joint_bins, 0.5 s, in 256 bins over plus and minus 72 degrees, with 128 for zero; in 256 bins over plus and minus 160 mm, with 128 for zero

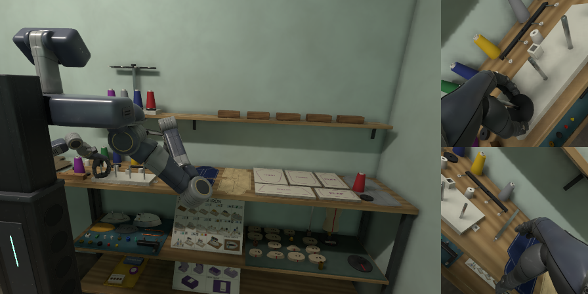R joints 82 52 -64 135 57 -94 19, 381 -252 157, 9 2 -100, 98 20 9, 96, tips 15 -12 123, 21 106 124, 4 106 125, -13 107 122, -28 104 102. L joints 64 48 -90 118 34 -74 26, 446 147 37, 2 0 -100, -94 35 -2, 50, tips 15 -10 124, 24 -75 126, 7 -74 126, -10 -43 56, -22 -42 51. Torso joints 518. Base. Camera -630 -589 522, 96 9 -27, 10 -99 3

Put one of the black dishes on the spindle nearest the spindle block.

128 128 128 128 128 128 128 255 128 128 128 128 128 128 128 128 128 128 128 128 128 128 128 137 142 144 124 163 128 99 193 128 136 128 128 115 128 128 115 128 128 128 131 127 128 130 128 128 128 128
